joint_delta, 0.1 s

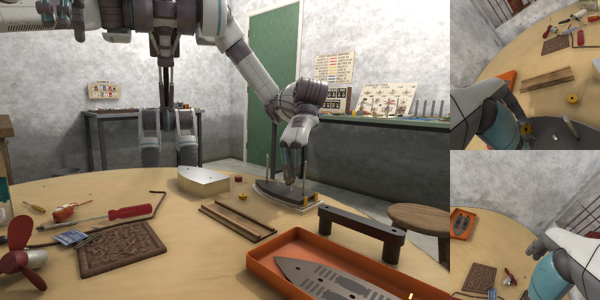R joints 82 58 -52 131 -126 93 -119, 612 -211 423, 0 0 -100, 100 0 0, 119, tips 21 -14 152, 30 130 154, 6 130 155. L joints 26 37 -10 106 52 -67 -22, 624 290 74, 0 0 -100, -78 63 0, 8, tips 22 -38 153, 23 -78 155, 9 -56 79. Torso joints 502. Base. Camera 1236 -54 291, -95 25 -21, 25 97 0

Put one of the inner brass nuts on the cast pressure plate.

Ri500500500m500500500 L497503505498506500501492t500491498i501509498m500500500 B500500500
